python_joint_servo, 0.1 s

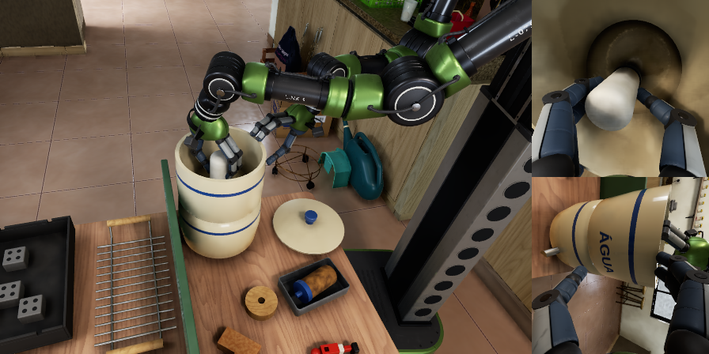R joints -29 -1 97 2 -73 -6, 547 58 246, 73 51 -45, 37 26 89, 96, tips 0 -57 146, 12 56 146, -12 56 146. L joints -8 32 60 9 -70 157, 656 133 233, -23 14 -96, 84 -48 -27, 42, tips 0 29 144, 12 -30 146, -12 -30 146. Torso joints 845. Base. Camera 640 787 806, -11 -74 -67, -99 5 10
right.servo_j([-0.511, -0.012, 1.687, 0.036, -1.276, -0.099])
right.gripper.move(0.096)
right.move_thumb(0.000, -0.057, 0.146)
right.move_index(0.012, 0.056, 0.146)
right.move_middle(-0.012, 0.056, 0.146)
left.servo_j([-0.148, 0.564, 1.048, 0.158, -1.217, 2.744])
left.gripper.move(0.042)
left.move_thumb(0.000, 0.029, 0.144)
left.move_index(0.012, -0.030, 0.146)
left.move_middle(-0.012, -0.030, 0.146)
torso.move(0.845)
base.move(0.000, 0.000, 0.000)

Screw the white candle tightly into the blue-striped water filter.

right.servo_j([-0.511, 0.002, 1.654, 0.033, -1.307, -0.098])
right.gripper.move(0.081)
right.move_thumb(0.000, -0.057, 0.145)
right.move_index(0.012, 0.028, 0.146)
right.move_middle(-0.012, 0.030, 0.147)
left.servo_j([-0.144, 0.574, 1.029, 0.332, -1.341, 2.222])
left.gripper.move(0.027)
left.move_thumb(0.000, -0.002, 0.132)
left.move_index(0.012, -0.003, 0.138)
left.move_middle(-0.012, -0.003, 0.138)
torso.move(0.844)
